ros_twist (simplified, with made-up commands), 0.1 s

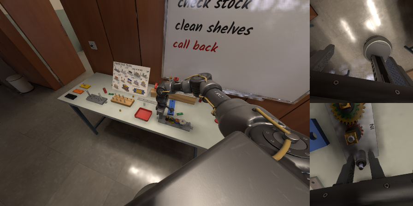R 562 -332 43, 0 0 -100, -67 74 0, 29. L 466 429 469, 0 0 -100, 0 -100 0, 110. Base. Head -28 46. Camera 122 -38 746, 61 -33 -72, -47 -88 0

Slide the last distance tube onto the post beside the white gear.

right_twist: {linear: {x: 0.000, y: -0.004, z: 0.029}, angular: {x: 0.00, y: 0.00, z: 0.00}}
right_gripper: {position: 0.029}
left_twist: {linear: {x: 0.000, y: 0.000, z: 0.000}, angular: {x: 0.00, y: 0.00, z: 0.00}}
left_gripper: {position: 0.110}
cmd_vel: {linear: {x: 0.000, y: 0.000}, angular: {z: 0.00}}
head: {pan: 0.00, tilt: 0.00}
